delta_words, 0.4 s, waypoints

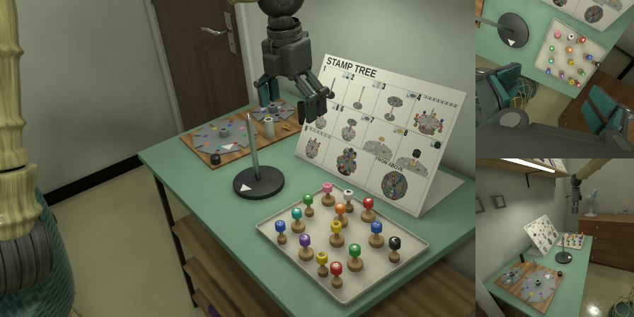R 41 451 855, 0 100 0, 68 0 -73, 112. Base. Camera 779, -8 54 84, 99 15 0

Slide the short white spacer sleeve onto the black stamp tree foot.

R right 0 B517500500
